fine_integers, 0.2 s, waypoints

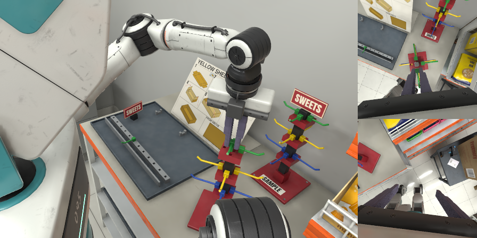R 334 -133 276, 0 0 -100, -17 -98 0, 128. L 471 215 337, 10 16 -98, 84 -54 0, 13. Base. Camera 239 -263 763, 16 80 -58, 99 -17 4
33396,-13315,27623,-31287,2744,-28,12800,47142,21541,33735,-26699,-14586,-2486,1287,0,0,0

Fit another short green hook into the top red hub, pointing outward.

33426,-13347,27622,-31280,2747,-22,12800,47141,21542,33535,-26726,-14568,-2494,0,-11,-5,1
